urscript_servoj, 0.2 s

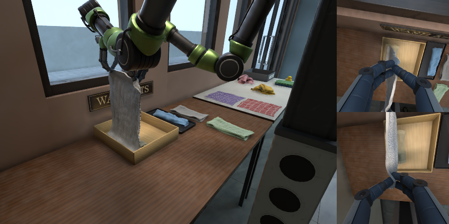R joints -22 11 110 43 -95 124, 484 41 356, 5 14 -99, 3 -99 -14, 0, tips 0 -7 144, 12 5 146, -12 9 146. L joints -11 32 82 39 -99 112, 651 46 370, 7 0 -100, 2 -100 0, 0, tips 0 7 144, 12 -5 147, -12 -5 146. Torso joints 840. Base. Camera -99 545 546, 57 -71 -41, -77 -64 4
servoj([-0.3881, 0.1941, 1.9238, 0.7551, -1.6570, 2.1646]) # right
rq_move(255) # right
set_thumb([0.000, -0.007, 0.144]) # right
set_index([0.012, 0.005, 0.146]) # right
set_middle([-0.012, 0.009, 0.146]) # right
servoj([-0.1884, 0.5659, 1.4357, 0.6721, -1.7197, 1.9550]) # left
rq_move(255) # left
set_thumb([0.000, 0.007, 0.144]) # left
set_index([0.012, -0.005, 0.147]) # left
set_middle([-0.012, -0.005, 0.146]) # left
set_torso([0.840])
set_base([0.000, 0.000, 0.0000])

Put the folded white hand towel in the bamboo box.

servoj([-0.3593, 0.1691, 1.9194, 0.7522, -1.6591, 2.1322]) # right
set_thumb([0.000, 0.020, 0.128]) # right
set_index([0.012, -0.017, 0.134]) # right
set_middle([-0.012, -0.014, 0.134]) # right
servoj([-0.2185, 0.5604, 1.4011, 0.6629, -1.6695, 1.9426]) # left
set_thumb([0.000, -0.019, 0.128]) # left
set_index([0.012, 0.018, 0.134]) # left
set_middle([-0.012, 0.018, 0.133]) # left
set_base([0.000, 0.000, -0.0001])
